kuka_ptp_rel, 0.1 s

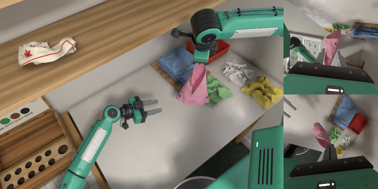R joints 142 30 -104 100 119 -108 -159, 487 -164 397, 18 -30 -94, 65 -68 34, 1. L joints 75 45 -72 107 143 -49 -63, 516 16 193, -23 -94 -24, 97 -23 0, 38. Torso joints 474. Base. Camera 134 279 938, 52 -26 -81, -53 -84 -7

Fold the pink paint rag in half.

R: GRIP(0.0)
